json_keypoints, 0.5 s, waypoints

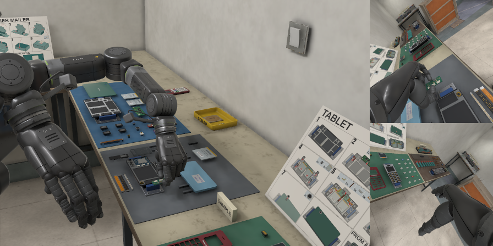R 431 -325 253, 0 0 -100, 88 -48 -1, 96, tips 15 -12 123, 21 106 124, 4 106 125, -13 107 122, -28 104 102. L 524 65 41, -6 -7 -100, -47 88 -3, 6, tips 18 -32 106, 19 -61 108, 7 -45 63, -10 -43 56, -22 -42 51. Base. Camera 675 -837 647, -9 90 -42, 99 11 2
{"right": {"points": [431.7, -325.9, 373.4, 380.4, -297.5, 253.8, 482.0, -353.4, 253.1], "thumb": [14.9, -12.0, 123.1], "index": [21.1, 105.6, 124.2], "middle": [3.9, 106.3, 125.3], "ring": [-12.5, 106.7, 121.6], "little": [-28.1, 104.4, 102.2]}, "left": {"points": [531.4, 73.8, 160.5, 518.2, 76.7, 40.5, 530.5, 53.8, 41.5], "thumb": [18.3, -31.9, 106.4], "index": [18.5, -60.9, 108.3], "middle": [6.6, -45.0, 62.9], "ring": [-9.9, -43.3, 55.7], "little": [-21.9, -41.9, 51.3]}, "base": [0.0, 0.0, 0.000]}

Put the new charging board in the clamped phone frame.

{"right": {"points": [431.7, -325.0, 373.3, 380.4, -296.7, 253.6, 482.0, -352.6, 253.0]}, "left": {"points": [499.9, 114.0, 143.9, 488.6, 110.6, 24.1, 498.0, 93.0, 25.3], "thumb": [17.7, -37.0, 103.2], "index": [19.1, -53.8, 105.0], "middle": [6.6, -45.0, 62.8], "ring": [-10.0, -43.6, 55.5], "little": [-21.5, -41.9, 51.2]}, "base": [0.0, 0.1, 0.000]}
